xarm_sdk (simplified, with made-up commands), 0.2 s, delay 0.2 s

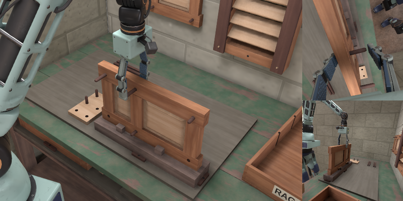R 478 -124 267, 0 0 -100, -94 33 0, 79. Base. Camera -294 -431 878, 74 24 -62, 32 -95 2
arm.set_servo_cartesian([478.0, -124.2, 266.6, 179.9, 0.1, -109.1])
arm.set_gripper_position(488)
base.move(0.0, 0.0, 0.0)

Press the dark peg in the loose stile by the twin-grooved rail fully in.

arm.set_servo_cartesian([484.0, -126.6, 261.3, 180.2, 0.0, -109.0])
arm.set_gripper_position(148)
